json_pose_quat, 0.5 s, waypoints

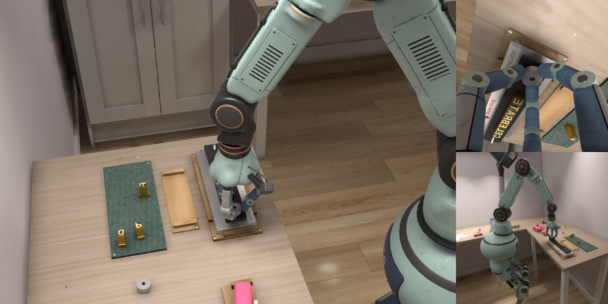R 369 -57 61, 0 1 -100, 97 23 0, 20, tips 0 -18 146, 16 7 146, -15 9 146. Base. Camera 320 775 922, 6 -76 -65, -100 -7 0
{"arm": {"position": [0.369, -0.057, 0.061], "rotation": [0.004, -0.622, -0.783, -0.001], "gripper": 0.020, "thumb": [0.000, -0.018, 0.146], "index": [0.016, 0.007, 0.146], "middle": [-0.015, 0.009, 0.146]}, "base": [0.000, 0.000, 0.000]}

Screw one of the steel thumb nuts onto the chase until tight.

{"arm": {"position": [0.370, -0.058, 0.060], "rotation": [0.004, -0.952, -0.307, -0.001], "gripper": 0.006, "thumb": [0.000, -0.003, 0.138], "index": [-0.007, 0.000, 0.133], "middle": [0.005, -0.003, 0.134]}, "base": [0.000, 0.000, -0.001]}
